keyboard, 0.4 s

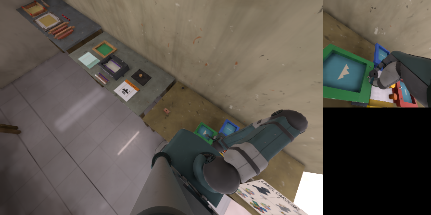R 456 948 93, 0 100 0, 84 0 54, 11, tips 17 29 124, 16 65 125, 7 45 62. Base. Camera 1912, 0 93 36, 100 0 0

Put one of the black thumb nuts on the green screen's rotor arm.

> f7 s1 x11
